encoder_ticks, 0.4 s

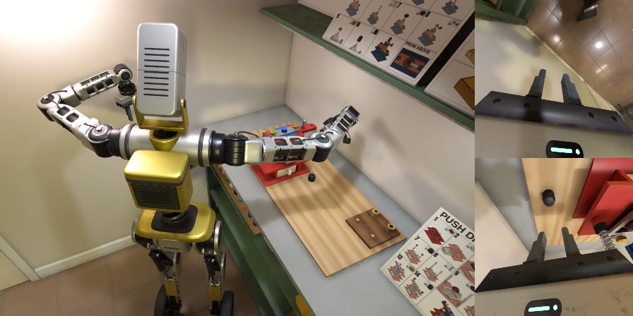R joints 61 74 -58 48 111 -80 104, 457 -583 140, 35 36 -87, -71 71 1, 32. L joints 99 64 -84 114 99 -101 -70, 389 279 244, -1 0 -100, -87 50 1, 32. Torso joints 478. Base. Camera -680 -305 987, 74 8 -66, 11 -99 0
2744,2892,1389,2594,3307,1134,3230,32,3170,2782,1087,3340,3174,898,1254,32,478,0,0,2048

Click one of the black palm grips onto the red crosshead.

2665,2852,1392,2543,3340,1198,3171,32,3170,2782,1087,3340,3174,898,1254,32,478,0,0,2048
